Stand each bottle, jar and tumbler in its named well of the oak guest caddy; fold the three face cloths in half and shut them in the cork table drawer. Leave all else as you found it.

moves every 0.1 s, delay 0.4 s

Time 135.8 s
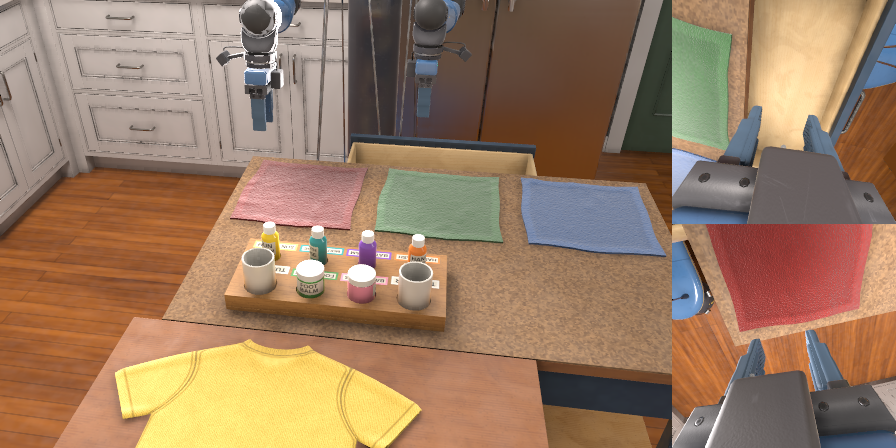C535 R459651565498599489484489402050e466604651 L552659598499599490516511598050e576617681

R497504490503500500500 L467498464
R497504491 L468498464501500500500
R497504492502500500500 L468498464502500500500
R497504494502500500500 L468497465502500500500
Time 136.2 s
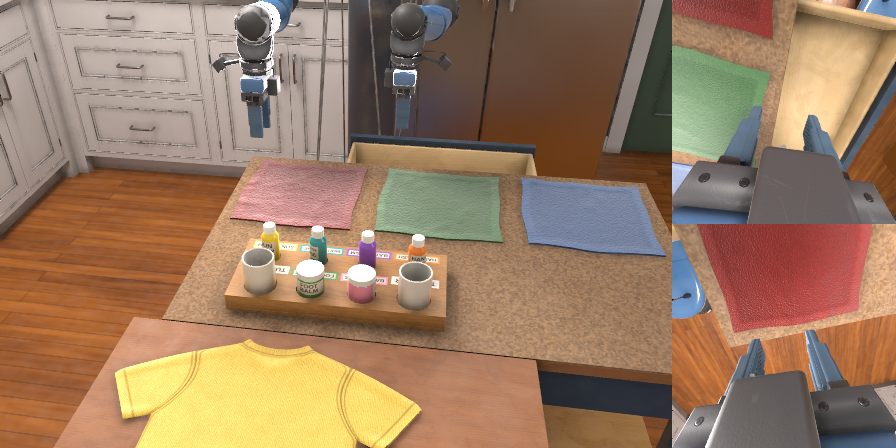C535 R458653561499600493484493402050e465601645 L537658581499600493516507598050e569615661

R497502494502500499500 L468497465501500500500
R498502495 L469498466501500500500
R498502495501500500500 L472498468501500500500
R499502496 L477498473501500500500
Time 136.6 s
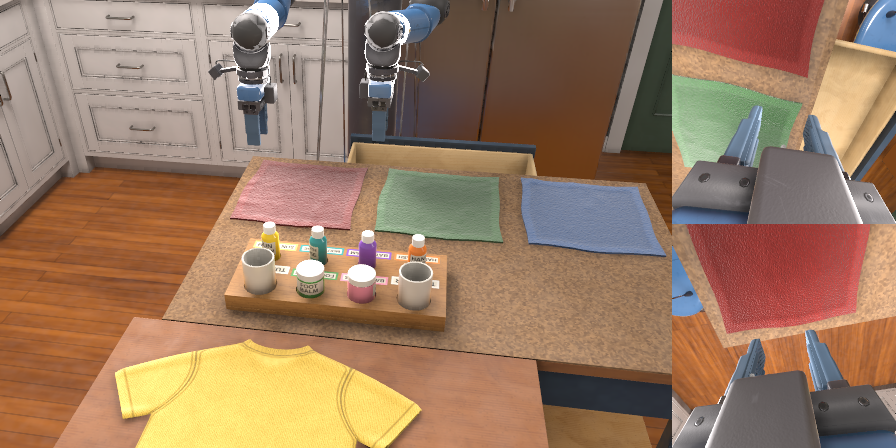C535 R456655557499600497484497401050e464597639 L523658565500600496516504599050e559608642

R499501496501500500500 L481498479501500500500
R499501498 L486499485
R499500498 L491499491
L496500496
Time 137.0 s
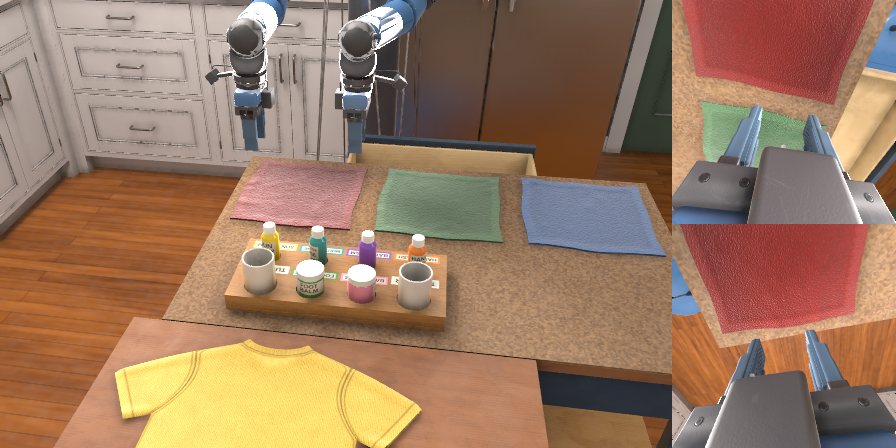C535 R455656555500600499484499401050e464593635 L510657551500600499516501599050e548594624

hold
hold
hold
hold
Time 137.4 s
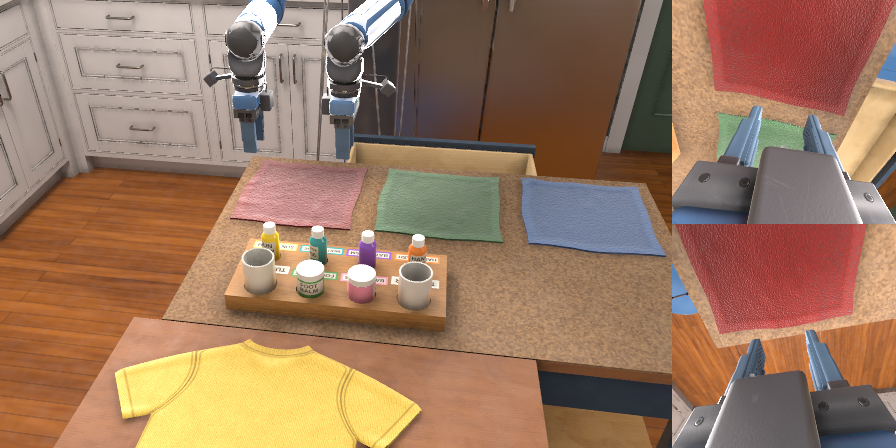C535 R455657553500600500484500401050e463591633 L504657545500600500516500599050e541581614

R500502500 L500501500
R500507500e500506499 L500506500e500506499
R500514500e500514499 L500514500e500515499
R500521500e500519499 L500522501e500519499
R500524500e500519499 L500524500e499516498
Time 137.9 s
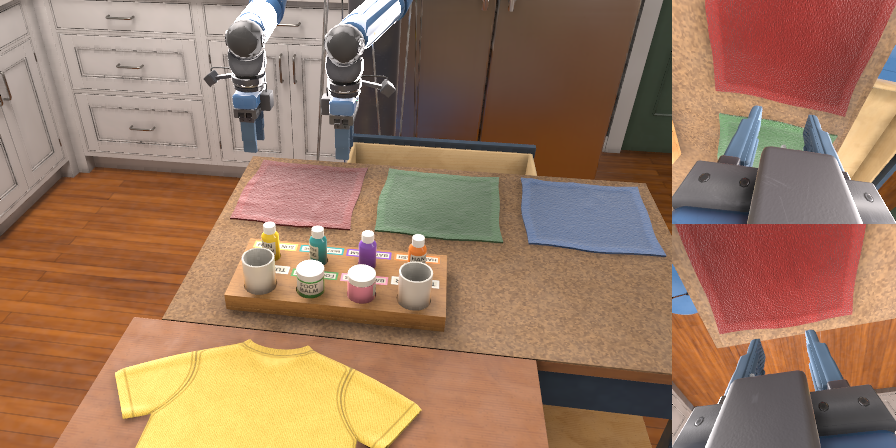C535 R455657554500600500484500401050e463591633 L504657545500600499516501599050e541580614

R500522500e500518499 L500522500e499516498
R500517500e500518499 L500517500e500518499
R500516501e500519499 L500516500e500519500
R500517501e500519500 L500517500e500519500
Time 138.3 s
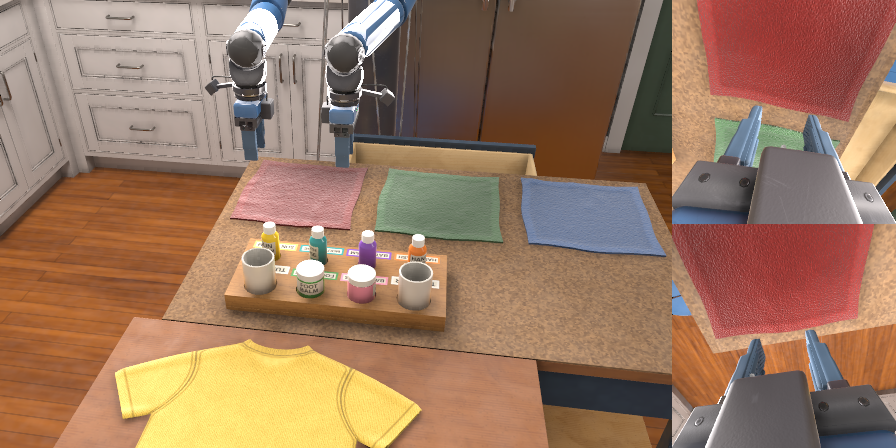C535 R455663554500600500484500401050e463595633 L504663545500600499516501599050e541585613

R500519501e500519499 L500519501e500519499
R500518500e500518499 L500519500e500519499
R500517500e500519499 L500518500e500519500
R500516500e500519499 L500516500e501520500
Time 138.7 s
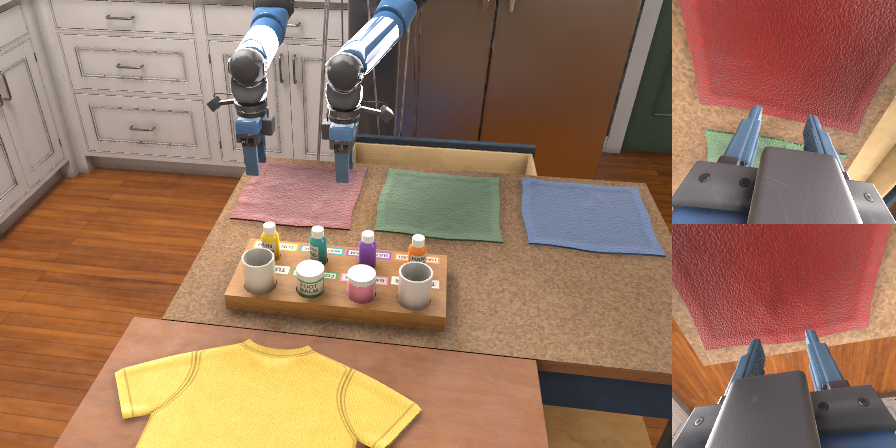C535 R455671553500600500484500401050e463603633 L504671544500600499516500599050e541592613

R500512501e500519500 L500511501e502523502
R500505500e500512500 L500505501e501514501
R500500500500500500500 Le500504500
L500499500
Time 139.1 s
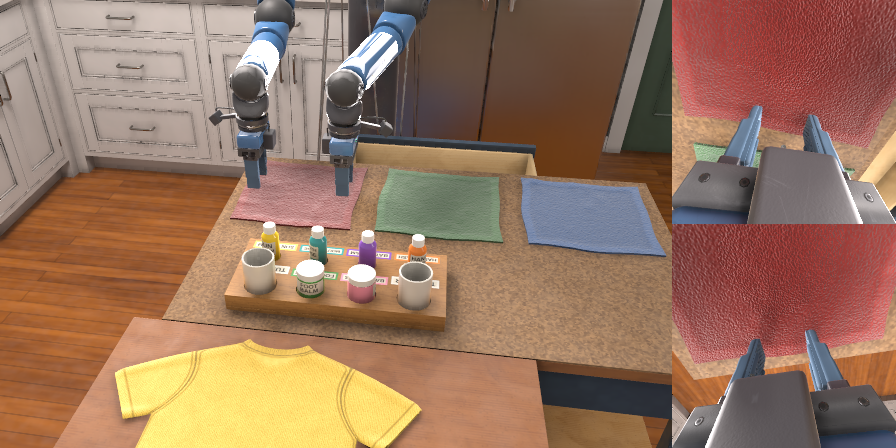C535 R455679554500600500484500401050e463612633 L504679545500600499516501599050e541600613

hold
hold
R500501500
R501502500 L500501500
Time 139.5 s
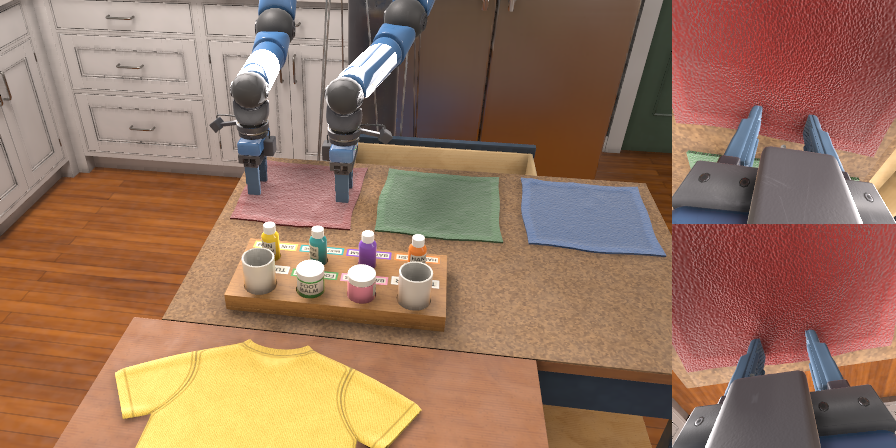C535 R455683553500600500484500401050e463617633 L504683545500600499516501599050e541606614

R501503501 L500503500
R500504501 L500503500
R500504500 L500503500
R500504500 L501504501500500500497
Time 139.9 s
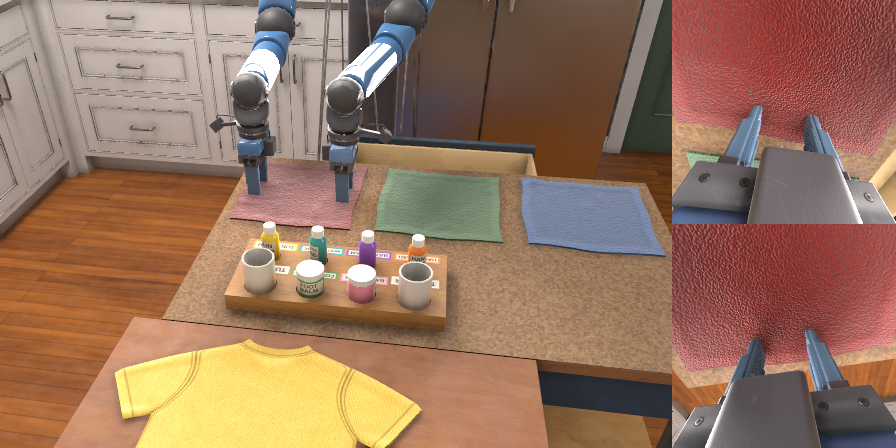C535 R455683553500600500484500401050e463617633 L504683545500600499516501599050e541606614

R500505500 L501503500501500500509
L500503500501500500500
R499504500
L500503500
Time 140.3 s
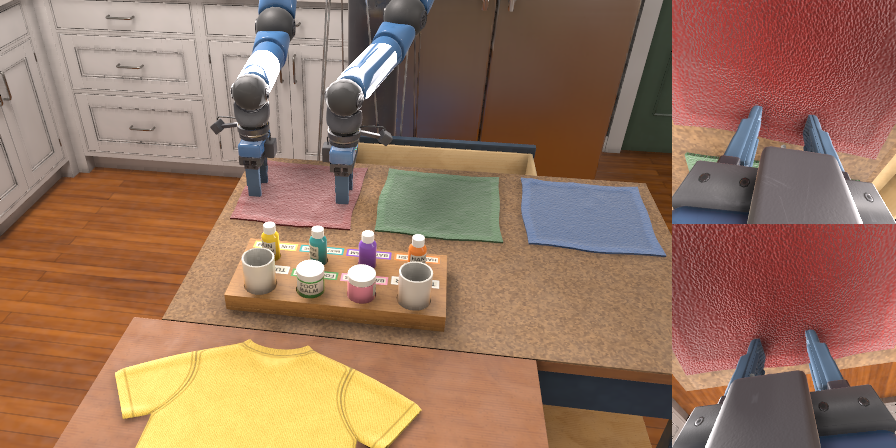C535 R455685554500600500484500401050e463616632 L504684545500600499516501599051e540605613

R500504500501500500494 L500504500500500500495
hold
R500504500500500500500 L501503500500500500495
hold
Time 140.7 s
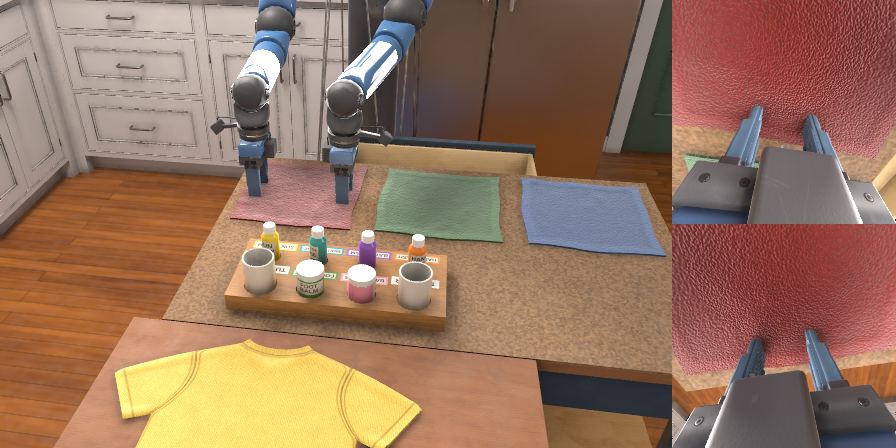C535 R455685554500600500484500401050e463616632 L504685545500600500516500599049e540604612

L500504500
hold
R499504501501500500494 L500504500500500500494
L500503500
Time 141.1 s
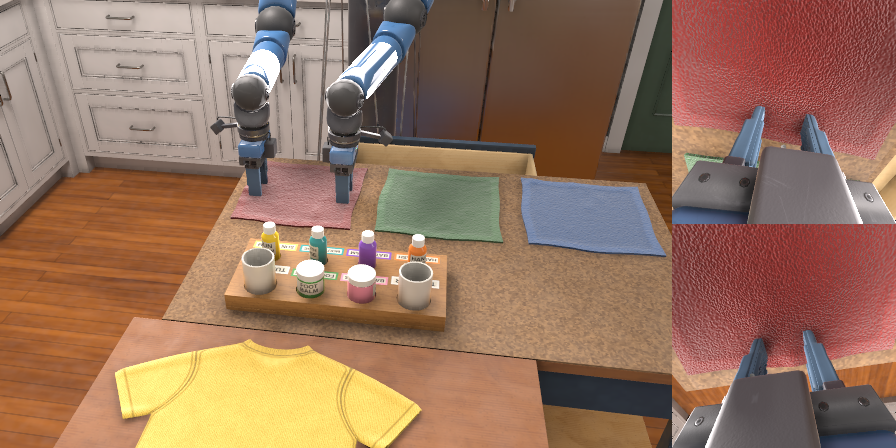C535 R455685553500600500484500401045e463616632 L504685545500600499516501599044e540605613

R500505500500500500494 L500503500501500500494
hold
R500504501500500500494 L501504500500500500494
hold
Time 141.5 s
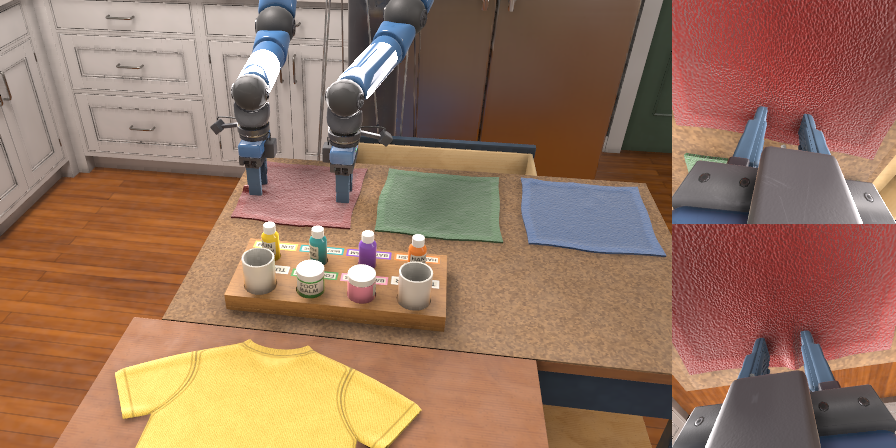C535 R455685554500600500484500401040e463616632 L504685545500600499516501599039e540605613

R500505500501500500497 L501503500500500500497
hold
R499504500501500500495 L500504500500500499495
hold
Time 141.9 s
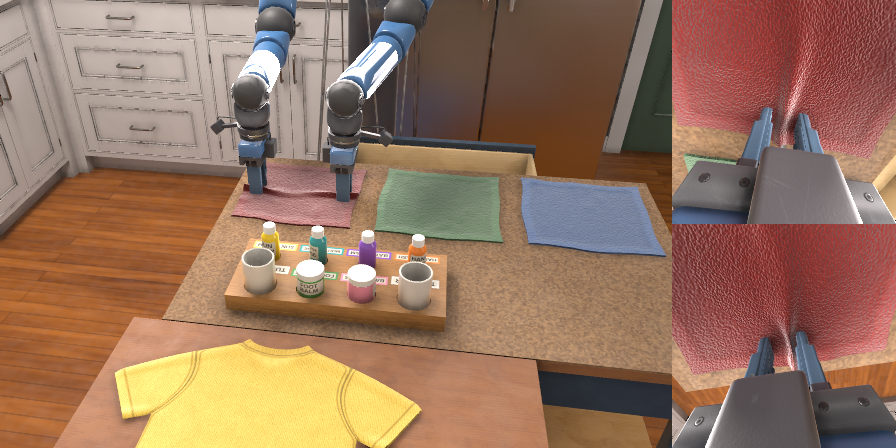C535 R455685554499600499484499401029e463617632 L504685545500600500516500599029e540604612

R499505501500500500494 L500504500501500500494
hold
R500505501501500500494 L501503500500500500494
hold
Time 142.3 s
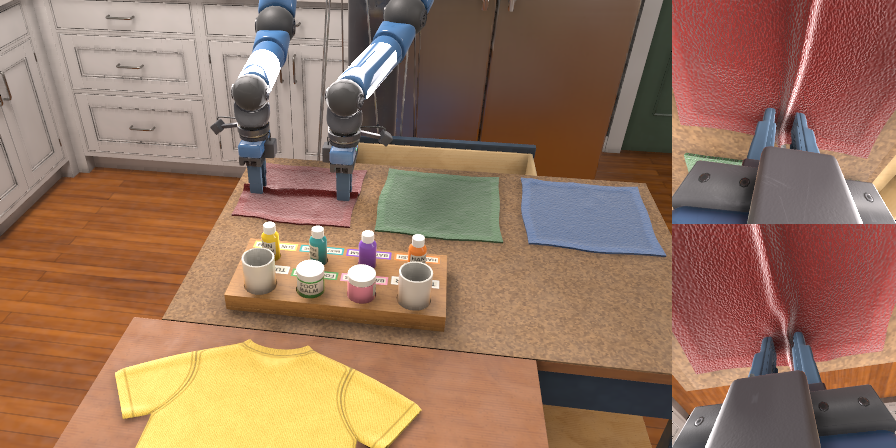C535 R455685553500600500484500401023e463616632 L504685545500600499516501599022e540605613

R500505501500500500496 L501504500500500500497
hold
R499505501501500500497 L500503501501500500497
hold
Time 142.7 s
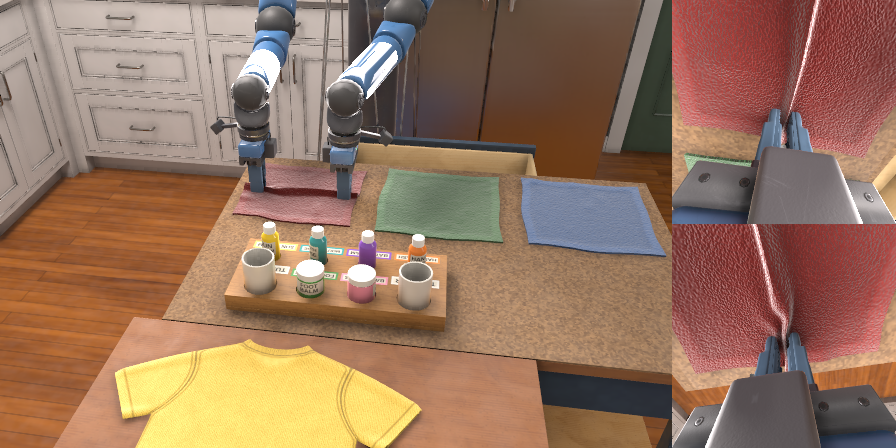C535 R455685553500600500484500401013e463616632 L504685545500600499516501599011e540604612

R499505501501501500497 L501504500
hold
R499505500500500500500 L501504501500500499500
R499504500
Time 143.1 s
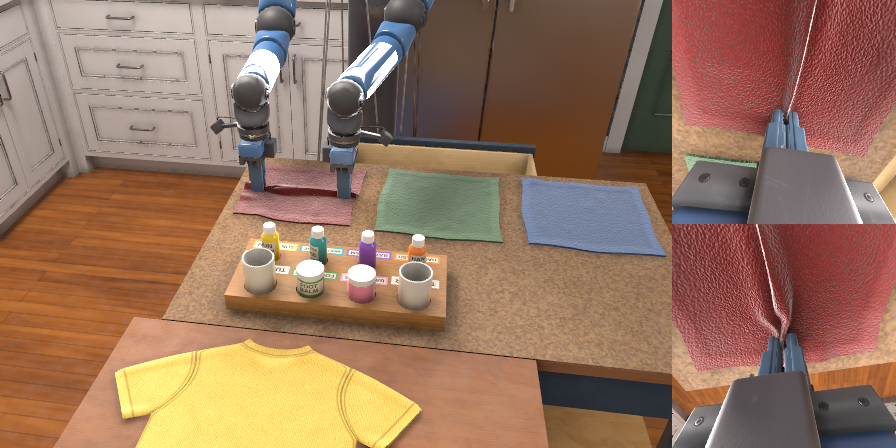C535 R455685553500600500484500401008e463616632 L504685545499600500516501599004e541605613

hold
hold
hold
hold
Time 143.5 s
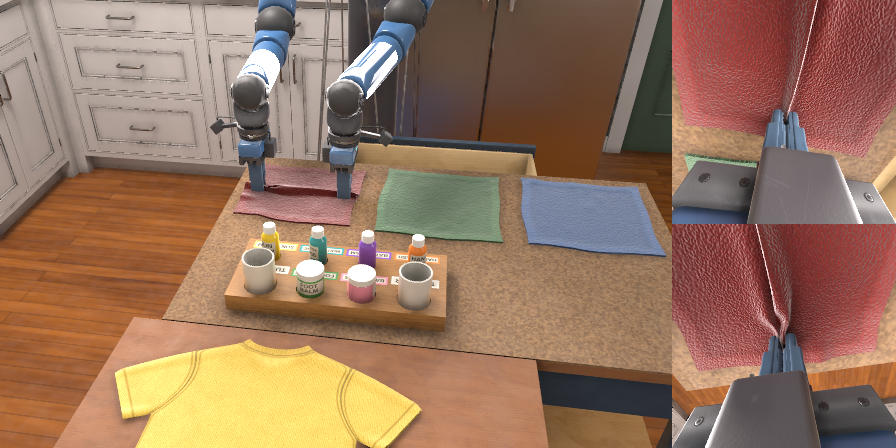C535 R455684554500600500484500401006e463616632 L504685545500600499516501599004e540605613

R499501500 L501502501
R499498500 L501499501500500500500
R500495500499500501500 L501495500
R500490501 L501491500499500500500
R500487501498501500500 L501486500498500500500
R499485500498501500500 L501485502498500500500
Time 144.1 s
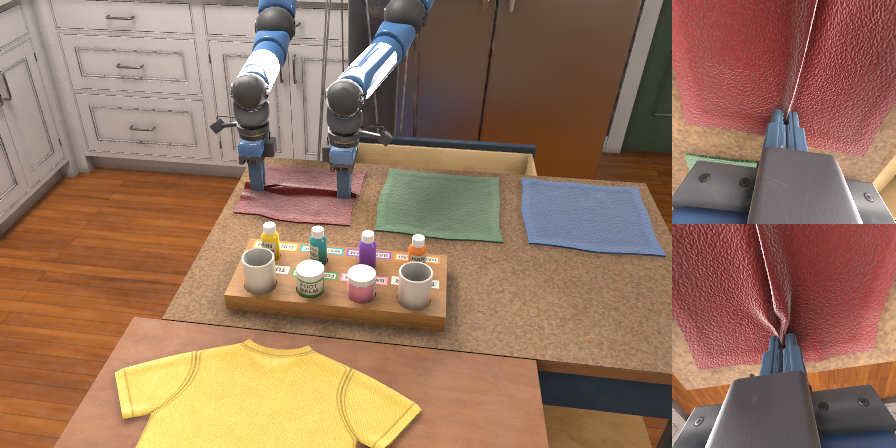C535 R455684553500600500484500401006e463616632 L504684545500600499516501599004e541605613

R499484501498500500500 L500484501498500500500
R499483500 L500483500
R500483500499500501500 L501483499498500500500
R500482500498500501500 L501483499
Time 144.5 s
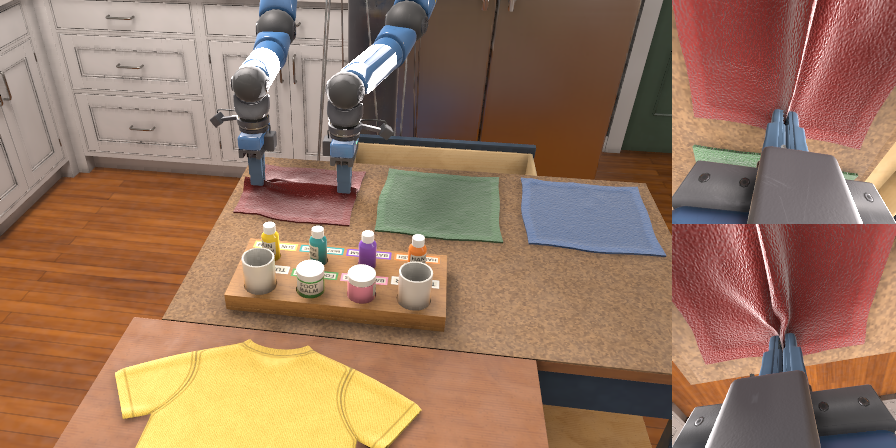C535 R455681553499600498484498401006e463618634 L504681544499600498516502599004e542609615

R500482501498500501500 L501483500498500500500
R500482500498500500500 L500482501498500500500
R500483500498500500500 L500483501498500500500
R499483500498500501500 L500482500498500500500
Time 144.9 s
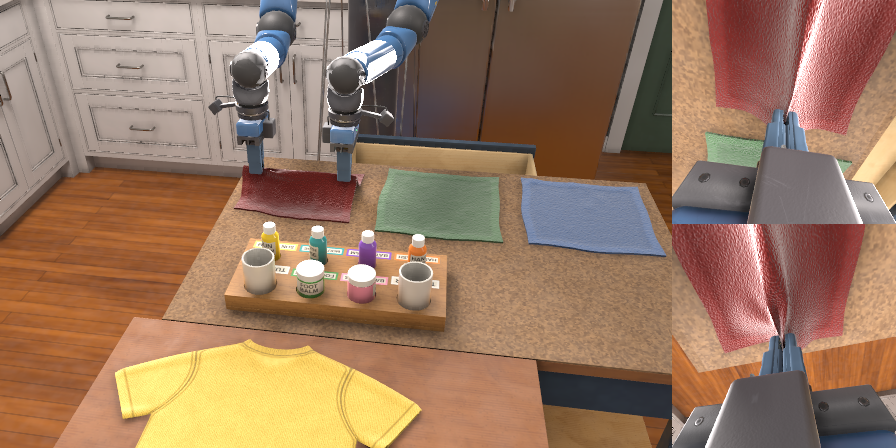C535 R455673553499600496484495401006e463619636 L504673544499600495516505599004e543612618

R500483500498500501500 L500483500498500500500
R500483500498500500500 L500483500498500500500
R500484501498500500500 L500483500498500500500
R500485500498500501500 L500485500498500500500
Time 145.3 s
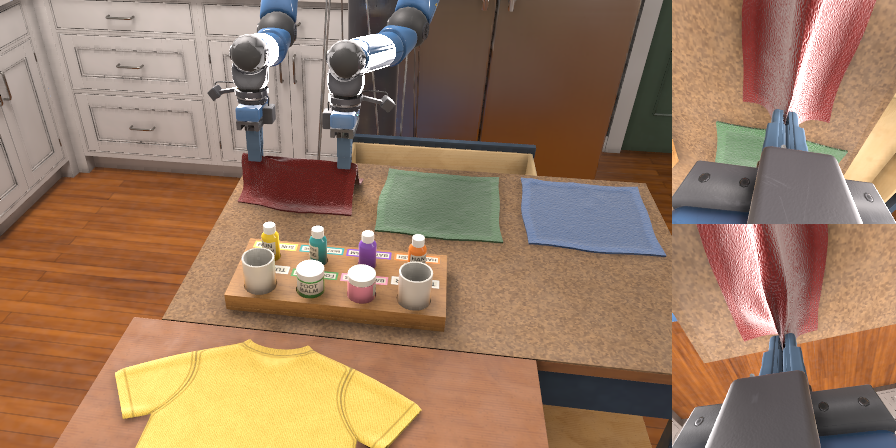C535 R455664553499600492484492402006e464620636 L504665545499600492516508598004e543614619

R500487500498501501500 L500487500498500500500
R500488500 L501489500
R500491500499500500500 L501491500499500500500
R500493500 L500493500
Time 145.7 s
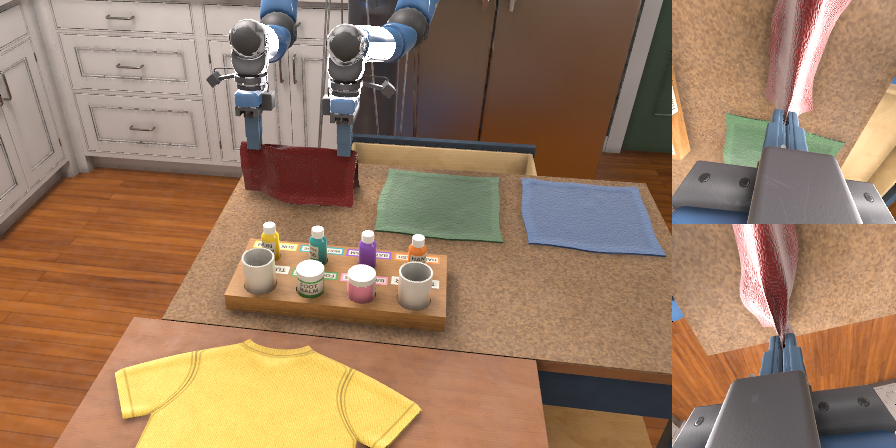C535 R455657553498599489484489402006e464621637 L504657544498599489516511598004e543614620

R499496500499500500500 L500496500499500500500
hold
hold
hold
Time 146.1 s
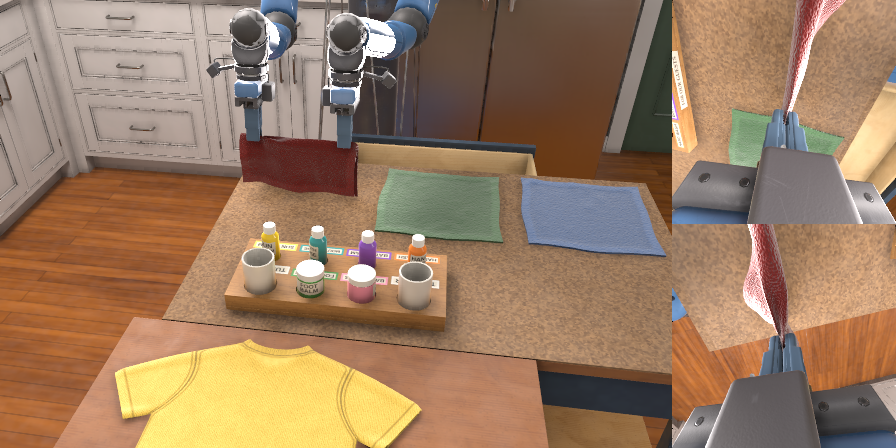C535 R455653553497599487484487402006e464620636 L504653544498599488516513598004e543614620

hold
hold
hold
hold
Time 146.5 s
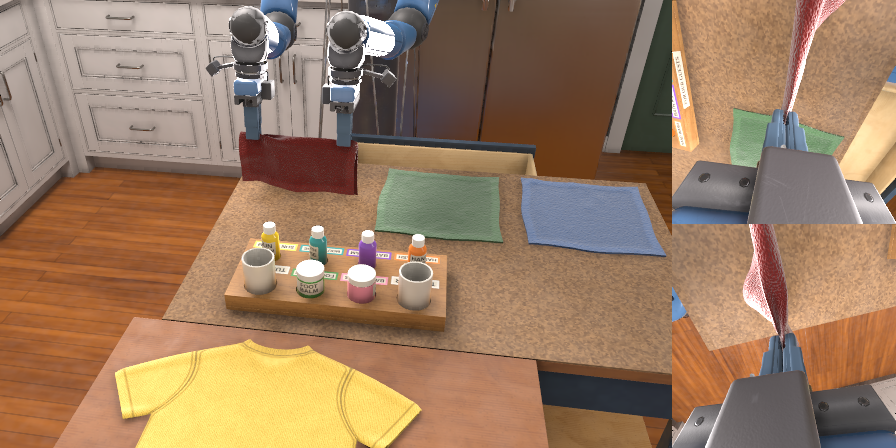C535 R455652553498599487484486402006e464620636 L504652544498599487516513598004e543614620

hold
hold
hold
hold
